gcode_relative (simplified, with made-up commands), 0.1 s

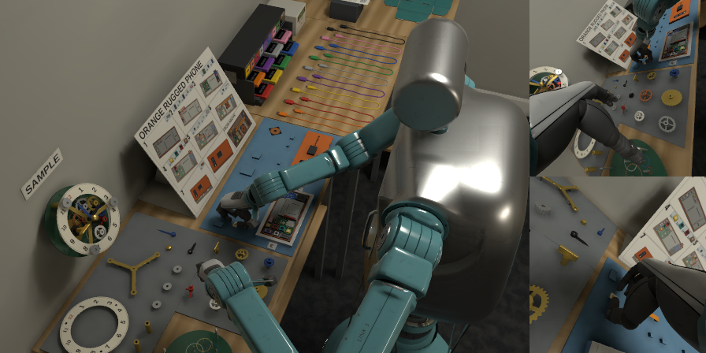R 514 2 3, 0 0 -100, 98 -19 0, 8, tips 18 31 106, 18 63 108, 7 43 74. L 422 302 149, 0 0 -100, -77 64 0, 96, tips 15 12 123, 21 -106 124, 4 -106 125. Base. Camera 88 891 1253, 24 -64 -73, -94 -34 -1

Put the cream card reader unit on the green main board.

T1 G91 G1 X0.1 Y0.1 Z-1.2 A0.0 B0.0 C0.0 S7.4
